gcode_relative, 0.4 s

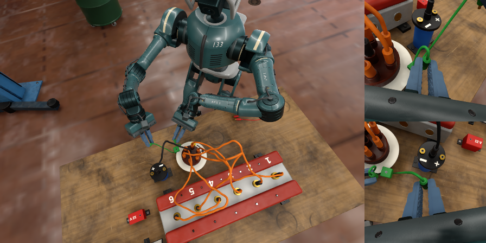R 619 -18 1029, 36 41 -84, 93 -26 27, 10. L 532 57 950, 83 -7 -55, -8 -100 0, 10. Base. Camera 731 259 1711, -35 -26 -90, -48 87 -7

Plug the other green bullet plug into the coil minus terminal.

T1 G91 G1 X0.4 Y12.4 Z32.4 A11.6 B3.3 C-9.0 S0.0
T2 G91 G1 X13.0 Y7.4 Z-3.7 A0.3 B-1.1 C2.4 S0.5
